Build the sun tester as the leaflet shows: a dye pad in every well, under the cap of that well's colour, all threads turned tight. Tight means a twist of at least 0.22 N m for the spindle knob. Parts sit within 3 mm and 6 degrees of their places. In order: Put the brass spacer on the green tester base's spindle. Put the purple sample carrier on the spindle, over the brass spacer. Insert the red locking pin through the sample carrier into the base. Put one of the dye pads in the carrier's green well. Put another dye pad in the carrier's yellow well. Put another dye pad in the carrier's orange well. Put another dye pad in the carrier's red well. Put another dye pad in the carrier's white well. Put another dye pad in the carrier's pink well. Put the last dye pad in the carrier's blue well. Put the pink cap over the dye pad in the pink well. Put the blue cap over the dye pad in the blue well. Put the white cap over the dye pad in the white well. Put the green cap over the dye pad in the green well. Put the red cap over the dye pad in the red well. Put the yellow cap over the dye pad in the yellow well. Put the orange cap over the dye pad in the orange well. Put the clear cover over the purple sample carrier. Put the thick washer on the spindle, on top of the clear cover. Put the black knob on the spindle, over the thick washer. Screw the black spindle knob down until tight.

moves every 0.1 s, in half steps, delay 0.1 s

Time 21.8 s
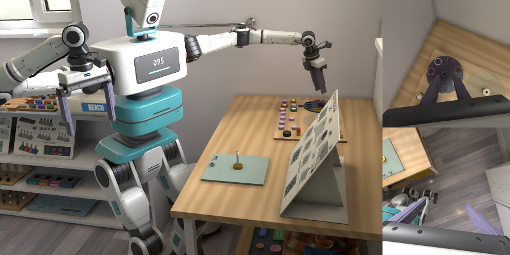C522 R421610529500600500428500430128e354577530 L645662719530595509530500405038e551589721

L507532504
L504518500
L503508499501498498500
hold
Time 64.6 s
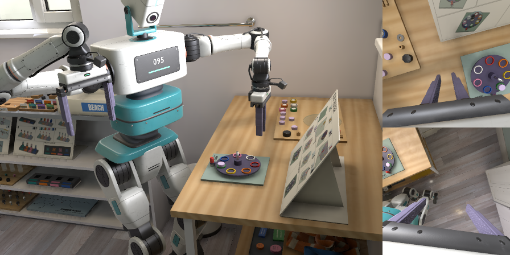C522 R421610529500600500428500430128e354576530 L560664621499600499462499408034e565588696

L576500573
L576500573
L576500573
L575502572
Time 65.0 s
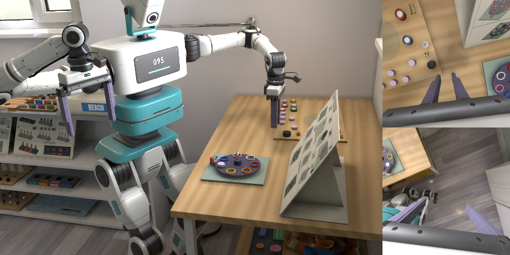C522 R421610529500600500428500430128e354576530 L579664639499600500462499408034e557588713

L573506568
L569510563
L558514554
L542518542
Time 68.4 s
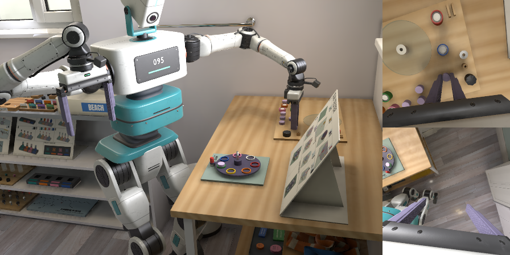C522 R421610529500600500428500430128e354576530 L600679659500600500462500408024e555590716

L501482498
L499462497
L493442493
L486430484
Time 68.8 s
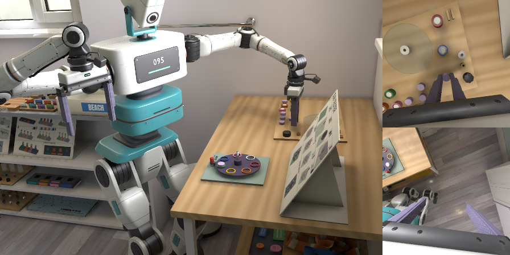C522 R421610529500600500428500430128e354576530 L599671658500600500462500408024e554589717

L475426469
L461428453
L449444439
Re502500501 L443462430e521488468
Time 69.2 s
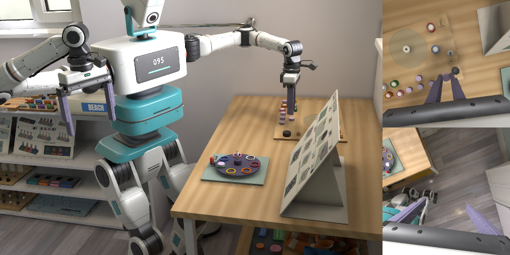C522 R421610529500600500428500430128e354576530 L592657651500600500462500407024e555588717

L439480425
L436490423
L434498422
L434500422
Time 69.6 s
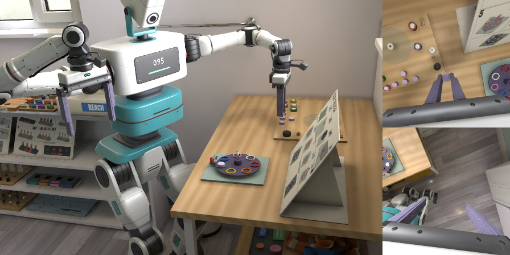C522 R421610529500600500428500430128e354576530 L578653634500600501462501407024e560586708

L434502422
L434500422
L435500420e522490421
L435500420e518490417
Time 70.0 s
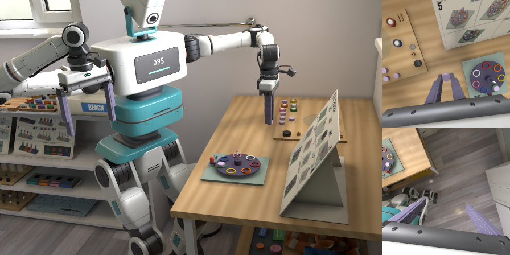C522 R421610529500600500428500430128e354576530 L562653614500600501462501408024e567584689

L434500422e513490411
L434500422e507492412
L436500423
L436500423
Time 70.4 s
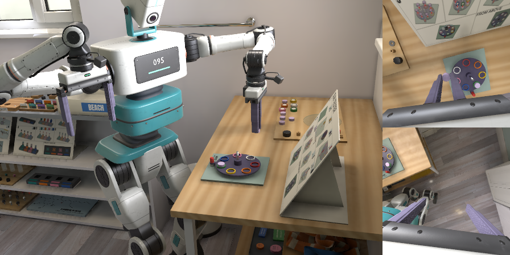C522 R421610529500600500428500430128e354577530 L547653596500600501462501408024e569583668

L435502420
L437508421
L437518424
L440528428
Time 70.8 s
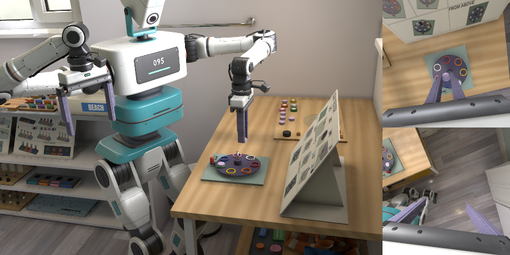C522 R421610529500600500428500430128e354576530 L535654581500600501462501408024e567583651

L450544441
L464558456e478524450
L480558473
L490548486
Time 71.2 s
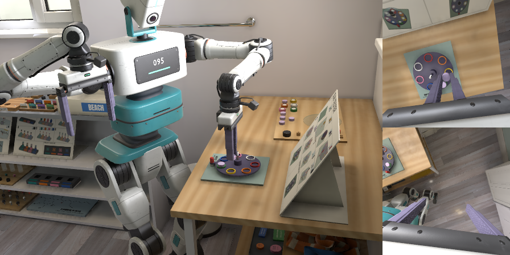C522 R421610529500600500428500430128e354576530 L524666569500600501462501408024e560589634

L495532497
L498516499
L500508500
hold
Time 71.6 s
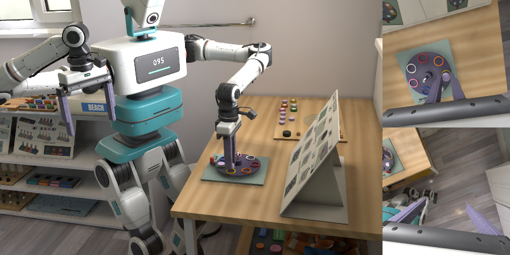C522 R421610529500600500428500430128e354576530 L524671568500600500462500408024e559591633

hold
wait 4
L502504501
L502510501
L500512500
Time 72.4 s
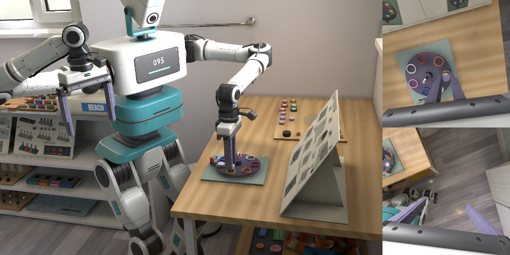C522 R421610529500600500428500430128e354576530 L524672568500600500462500408024e559592633

L500510500
L500508500
L500508500
L498506499
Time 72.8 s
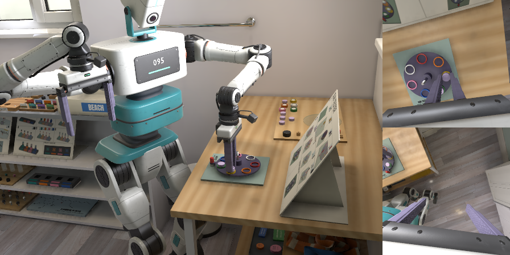C522 R421610529500600500428500430128e354576530 L524674568500600500462500408024e559593633

L498506499
L500504500
hold
hold
L500500500500500500510
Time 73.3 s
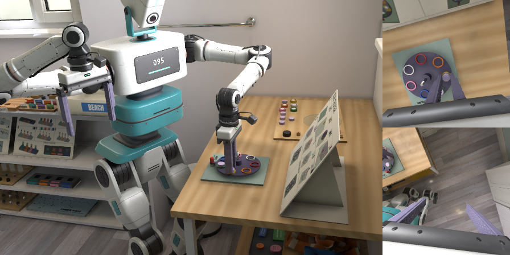C522 R421610529500600500428500430128e354576530 L524675568500600500462500408024e559593633

hold
hold
hold
L499490502
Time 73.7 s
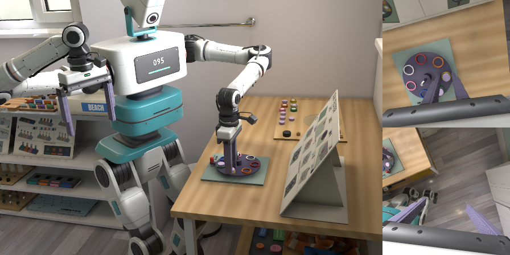C522 R421610529500600500428500430128e354576530 L524675568500600500462500408034e559593633

L499472502
L502452501
L503436502
L515440521
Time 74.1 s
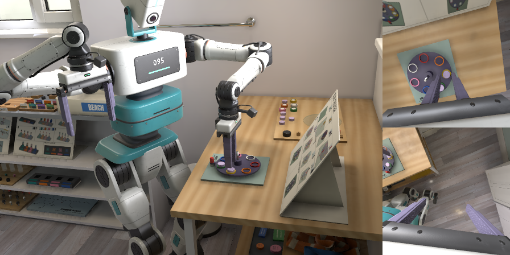C522 R421610529500600500428500430128e354576530 L524667568500600500462500408034e560590634

L535462556500498500500
L549482579500496500503
L553492587502496501500
L552498586502496501500
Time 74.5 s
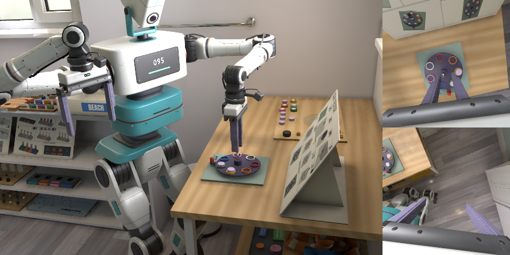C522 R421610529500600500428500430128e354577530 L534659584500600499464499407037e567586651

L552500586503496499500e518496597
L552500589503496499500e509494596
L553500587502496501500e503500602
L553502587502496501500e495500604
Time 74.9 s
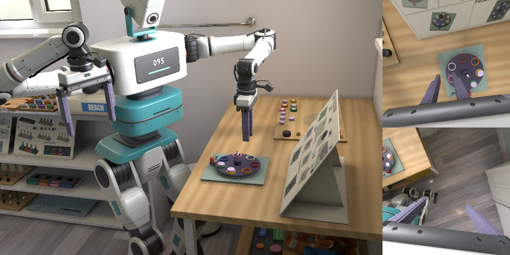C522 R421610529500600500428500430128e354576530 L545659603499600499467499406037e569586675

L553502587501494498500
L552500586
L552498586503496499500
L553500587
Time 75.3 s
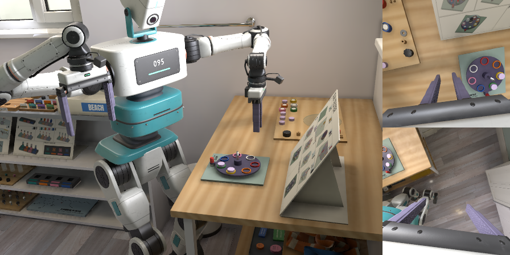C522 R421610529500600500428500430128e354577530 L557659623500600500470500405037e565587697

L553500587502496501500
L553500587500494500500
L552502586501496498500
L553502584503496499500
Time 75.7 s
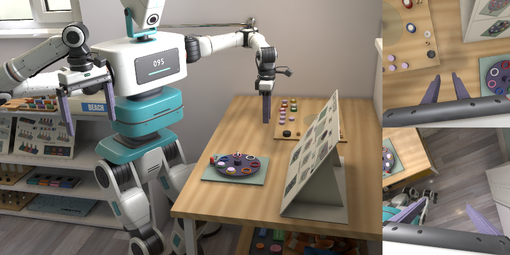C522 R421610529500600500428500430128e354577530 L569659642500600499473499404037e555589716

L554500585503496499500
L553502587501496498500
L553508587501496498500
L551516580501496498500
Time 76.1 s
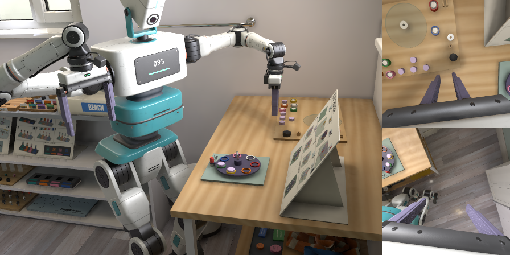C522 R421610529500600500428500430128e354577530 L579660659500600500476500403037e548590725

L544524571500496500500
L535530556
L523536539503498499500
L513532520
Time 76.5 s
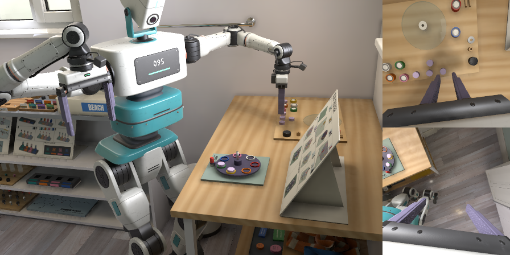C522 R421610529500600500428500430128e354577530 L588666673499600499478499402037e541590731

L505522508
L502512501
hold
hold
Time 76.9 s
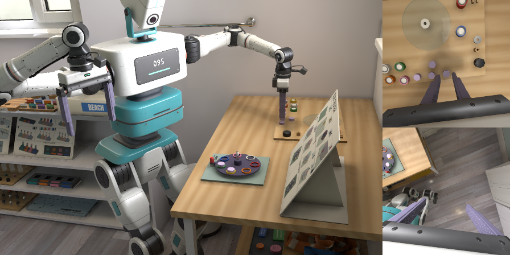C522 R421610529500600500428500430128e354577530 L589670675500600500478500402037e541590731

hold
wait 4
L500512500
L500526500
L498530499
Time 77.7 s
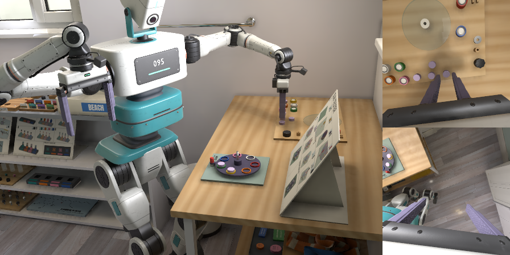C522 R421610529500600500428500430128e354577530 L589672675500600501478501402037e542590731

L498528499
L500522500
L500516500
L500510500
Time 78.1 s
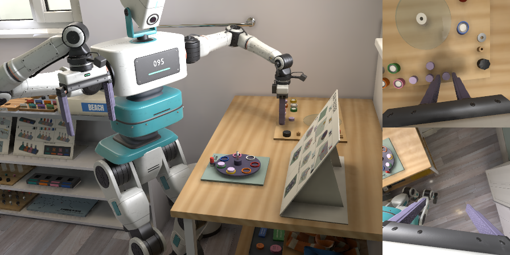C522 R421610529500600500428500430128e354577530 L589677675500600501478501402037e543590730

L502506501
hold
hold
L498500499500500500479
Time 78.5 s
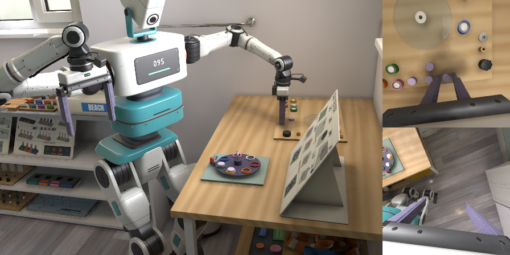C522 R421610529500600500428500430128e354577530 L589679675500600501478500402037e543590730

hold
hold
hold
hold
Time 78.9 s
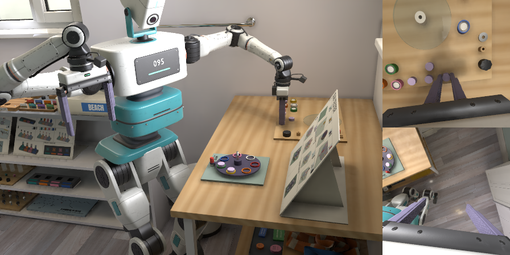C522 R421610529500600500428500430128e354577530 L589679675500600501478500402025e543590730

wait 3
L498482496
L494464487
L484460466
L473462442
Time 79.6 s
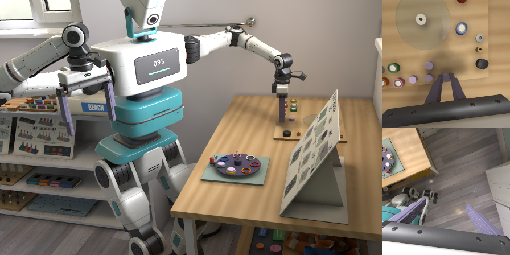C522 R421610529500600500428500430128e354577530 L588674673500600500478500402025e543590730

L463470424
L458482411
L454492406e543496452
L454496406e547494445
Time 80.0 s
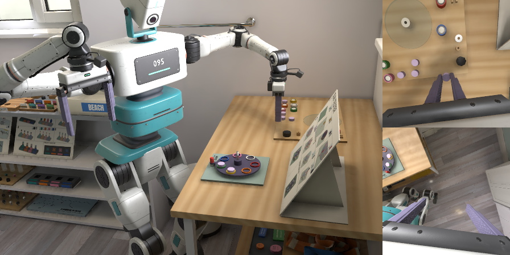C522 R421610529500600500428500430128e354576530 L580668655500600501478501402025e551590721

Re499500502 L454500406e547492435
L455500404e547494428
L455498404e543494423
L454500406e538494415
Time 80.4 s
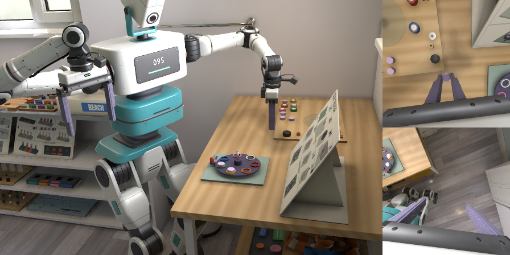C522 R421610529500600500428500430128e354576530 L571668636500600501478501402025e559589709

L454500406
L454500406
L454500406
L455500404
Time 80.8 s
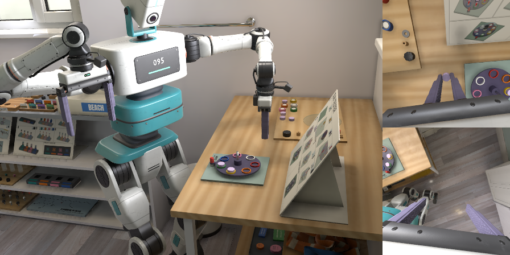C522 R421610529500600500428500430128e354576530 L559668613500600501478501402025e569588683

L455500404
L454500406e498498404
L454500406e492496402
L455500407e485502402
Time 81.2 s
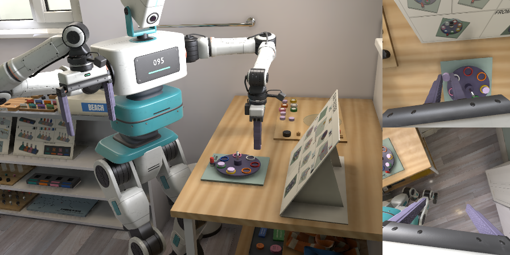C522 R421610529500600500428500430128e354576530 L550668594500600501478501402025e569588665

L459504412e479504410
L463506421
L469508437
L478510453
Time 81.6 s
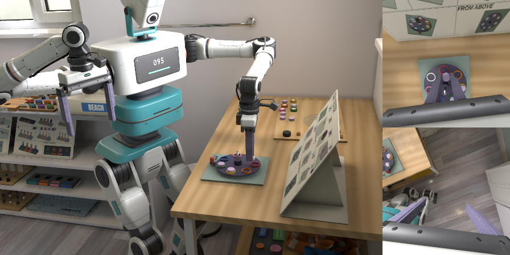C522 R421610529500600500428500430128e354576530 L541669575499600501478501402025e564589644

L487512472
L494510487
L498506496
hold
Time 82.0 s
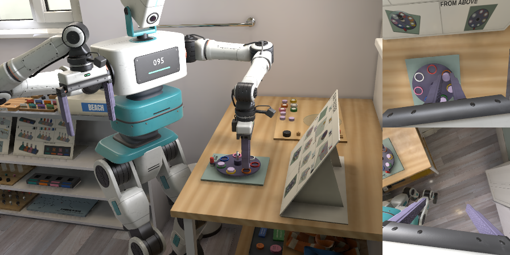C522 R421610529500600500428500430128e354576530 L537671567500600501478501402025e561591637

hold
hold
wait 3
L500504500
L502508501
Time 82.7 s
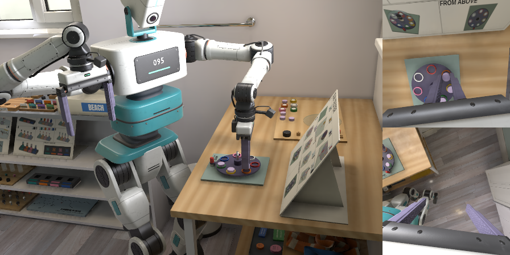C522 R421610529500600500428500430128e354576530 L537672567500600501478500402025e561591637

L500510500
L500510500
L500510500
L500508500
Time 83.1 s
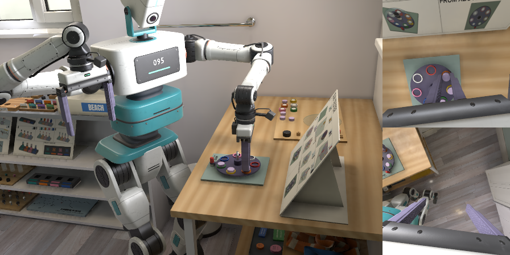C522 R421610529500600500428500430128e354576530 L537674568500600501478500402025e561592637

L500506500
L500506500
hold
hold
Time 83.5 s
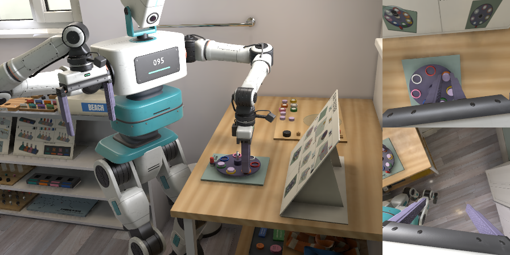C522 R421610529500600500428500430128e354576530 L537675567500600501478500402025e561593637

hold
L500500500500500500510
hold
hold
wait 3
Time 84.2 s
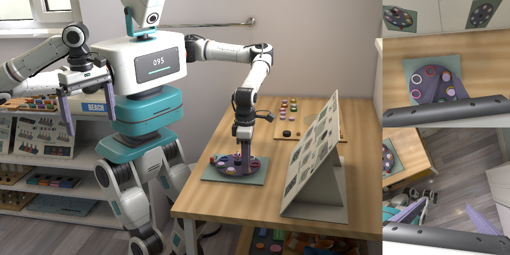C522 R421610529500600500428500430128e354576530 L537675568500600501478500402035e561593637

L502490501
L502472504
L509466520
L522474547
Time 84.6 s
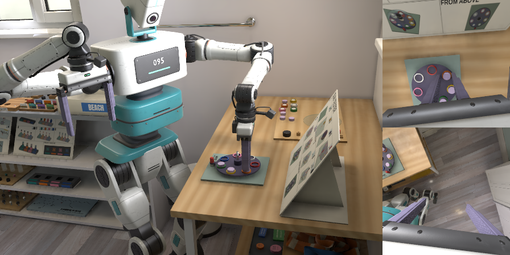C522 R421610529500600500428500430128e354576530 L538670569500600500478500402035e562590639

L534484572
L541492588
L542496596500500500500
L544498598
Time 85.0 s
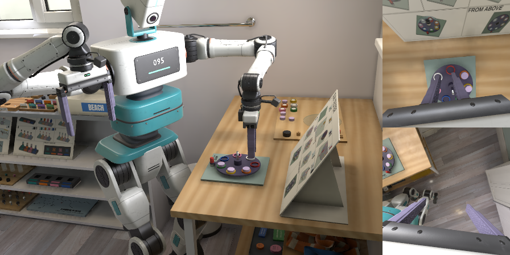C522 R421610529500600500428500430128e354577530 L545668585500600500478500402035e567589653

L544500598
L545502596e497492600
L544500595
L542500596
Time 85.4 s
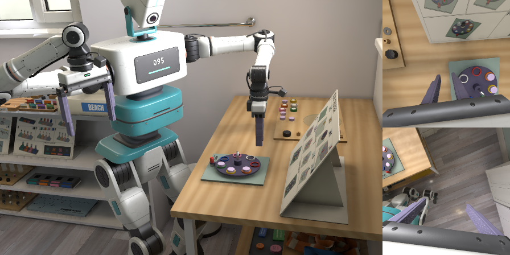C522 R421610529500600500428500430128e354577530 L555668607500600499478499402035e569588677

L544500598
L545500596
L544500595
L542500596
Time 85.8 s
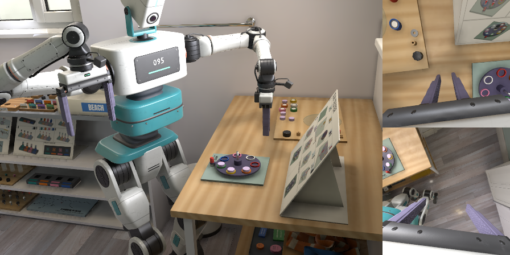C522 R421610529500600500428500430128e354577530 L566668631500600499478499402035e561589706

L544500598
L545502596
L545502596
L545500596
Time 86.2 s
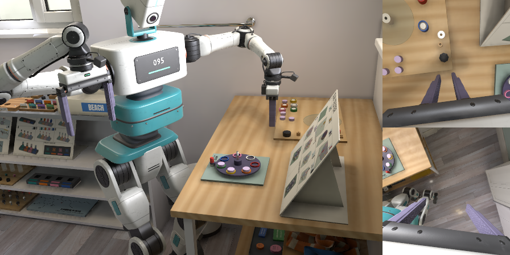C522 R421610529500600500428500430128e354577530 L575668650500600499478499402035e553589719

L544500595
L544500595e452506541
L542502594e458510532
L539504587
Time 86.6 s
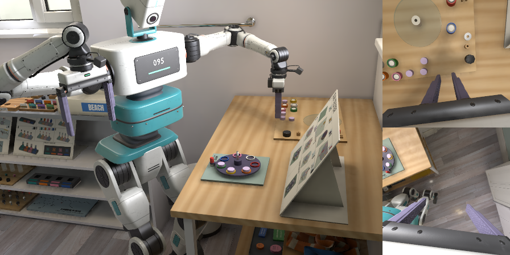C522 R421610529500600500428500430128e354577530 L586668674499600499478499402035e540590732

L534504572
L527506558
L517508540
L510508521
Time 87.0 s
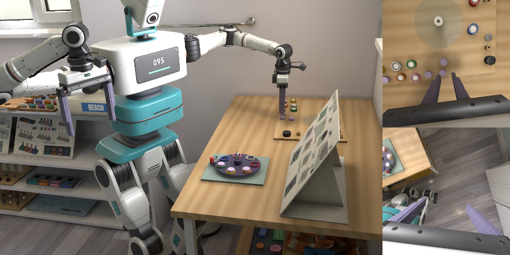C522 R421610529500600500428500430128e354576530 L592669687499600500478499402035e535590735

L506506509
hold
hold
hold
hold
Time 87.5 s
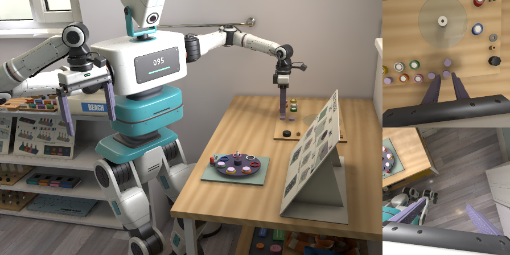C522 R421610529500600500428500430128e354576530 L593670688500600500478500402035e535590735

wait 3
L500512500
L500524500
L500530500
L500528500
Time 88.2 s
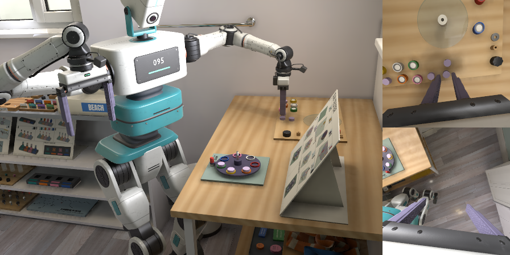C522 R421610529500600500428500430128e354576530 L593674688500600500478500402035e536590735

L500522500
L500516500
L498510499
L500506500
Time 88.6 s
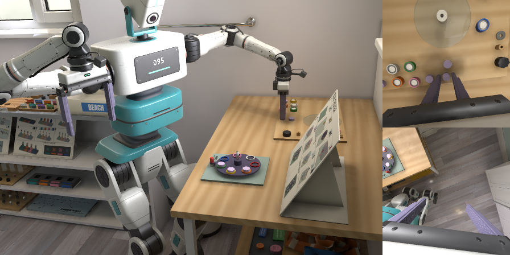C522 R421610529500600500428500430128e354576530 L593678688500600500478500402035e537590734

hold
hold
L500500500500500500481
hold
hold
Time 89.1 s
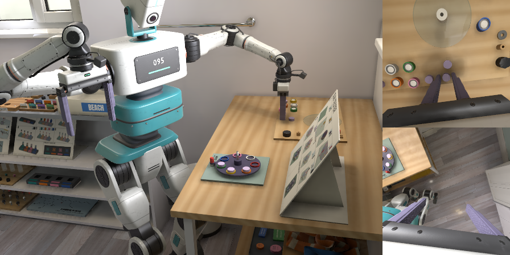C522 R421610529500600500428500430128e354576530 L593679688500600500478500402035e537590734

hold
hold
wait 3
L497482493
L493464486
